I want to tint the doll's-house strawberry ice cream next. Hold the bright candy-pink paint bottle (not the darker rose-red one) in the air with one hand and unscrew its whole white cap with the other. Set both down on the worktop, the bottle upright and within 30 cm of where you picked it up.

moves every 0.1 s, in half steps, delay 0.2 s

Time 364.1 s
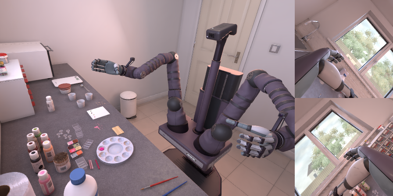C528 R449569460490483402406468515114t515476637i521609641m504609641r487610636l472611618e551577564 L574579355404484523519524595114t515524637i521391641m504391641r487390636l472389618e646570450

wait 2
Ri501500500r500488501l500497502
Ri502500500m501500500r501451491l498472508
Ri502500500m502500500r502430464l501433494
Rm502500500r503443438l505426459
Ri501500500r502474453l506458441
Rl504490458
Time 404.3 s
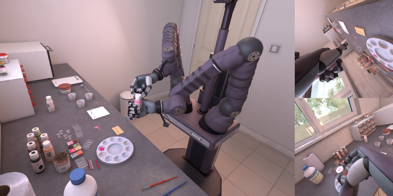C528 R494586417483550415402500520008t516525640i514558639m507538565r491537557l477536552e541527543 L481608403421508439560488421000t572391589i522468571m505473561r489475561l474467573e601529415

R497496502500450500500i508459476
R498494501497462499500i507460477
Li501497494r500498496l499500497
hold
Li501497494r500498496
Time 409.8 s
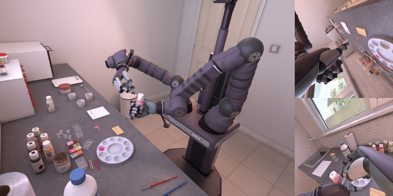C528 R488583420564550441432500426000t509544639i515550636m507535577r491533568l478532560e484587558 L481607404419506441558490419000t573392589i522471565m506474556r489477554l474471568e601529414

Rt505482508i499523512m500499500r500500499l500499500
Rt504481509i499521514m500498505r500499506l500498505
Rt502478507i500521511l500499505
Rt500470503i501527506l500500503
Rt499474501i502523503 L504498500499500498500
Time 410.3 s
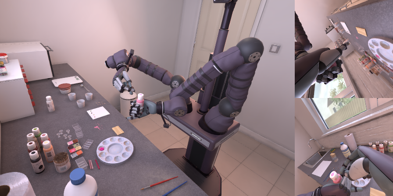C528 R488582420564550441432500426000t507545638i518543635m507536577r491532568l478531561e484587558 L481607404419506441558490419000t573392589i522471565m506474556r489477554l474471568e601529414

Rt503483500i499514501
Rt505492500 L507500500500500496500
Rt505498500i498501500
L506500499500500496500
R504498500i499500500
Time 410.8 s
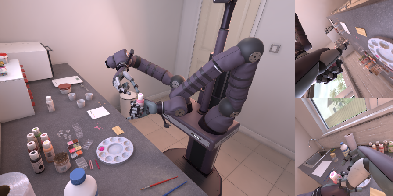C528 R488582420564550441432500426024t512514640i518570640m507535580r491532570l478532563e484587558 L482607404419507441558489419000t573392589i522471565m506474556r489477554l474471568e602529415

R509498499t501500499
R512498500i499499500 L504498500499500498500
R514498501 L504498500498500497500
R514496501t501500500i498499501
R514496501i499500501
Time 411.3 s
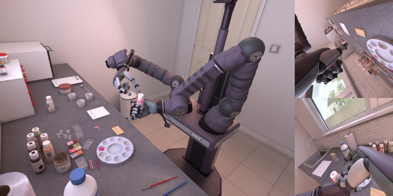C528 R489582420564550441433500426023t514514640i516570640m506535580r491532570l478532563e484586558 L482607404420508441558487419000t573392589i522471565m506474556r489477554l474471568e603528415

R514496501
R515498502
R515498502
R514496501
R512496500
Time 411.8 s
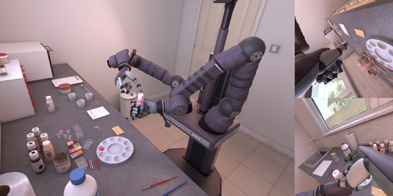C528 R491582421564550441432500426023t515514640i515569641m507535580r491532570l478532563e484585559 L482608404420508441558486419000t573392589i522471565m506474556r489477554l474471568e603528415

hold
hold
hold
R505494509500516500500e529458524
R508490514500530500500
